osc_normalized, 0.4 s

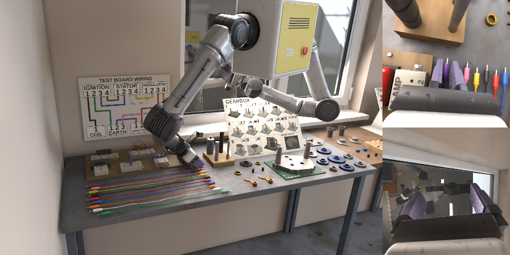R 283 -63 1185, 85 20 48, -52 38 76, 94. L 208 174 782, -31 -62 -72, -90 44 0, 17. Base. Camera -616 1082 1411, 65 -67 -35, -71 -70 3

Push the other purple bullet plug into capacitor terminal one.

[0.000, 0.000, 0.000, 0.000, 0.000, 0.000, -1.00, -0.002, -0.003, -0.005, 0.010, 0.007, -0.001, 0.99, 0.000, 0.000, 0.000]
